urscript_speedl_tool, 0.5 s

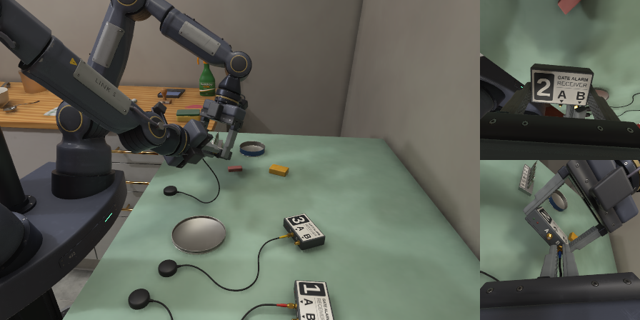R -67 348 720, 52 50 69, 70 -72 0, 8. L -71 361 763, -30 87 -40, 80 0 -60, 84. Camera 467, 0 46 89, 100 -1 0

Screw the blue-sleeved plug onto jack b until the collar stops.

speedl(in_tool([0.000, 0.000, 0.000, 0.01, 0.00, 1.96]), a=5) # right
rq_move(255) # right
speedl(in_tool([0.000, 0.000, 0.000, 0.00, 0.00, 0.00]), a=5) # left
rq_move(88) # left
